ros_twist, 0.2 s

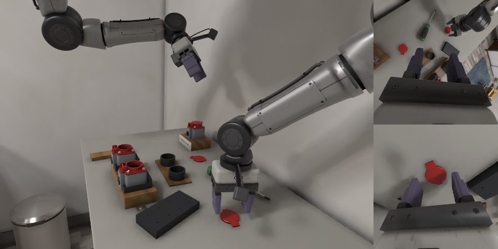R 121 -233 37, 0 -1 -100, -41 91 -1, 59. L 345 -66 309, -31 -58 -76, -94 4 35, 48. Base. Camera -353 -271 372, 91 30 -30, 33 -94 4

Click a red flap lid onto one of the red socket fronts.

right_twist: {linear: {x: -0.001, y: -0.002, z: -0.006}, angular: {x: 0.00, y: 0.00, z: 0.00}}
right_gripper: {position: 0.059}
left_twist: {linear: {x: 0.000, y: 0.000, z: 0.000}, angular: {x: 0.00, y: 0.00, z: 0.00}}
left_gripper: {position: 0.048}
cmd_vel: {linear: {x: 0.000, y: 0.000}, angular: {z: 0.00}}
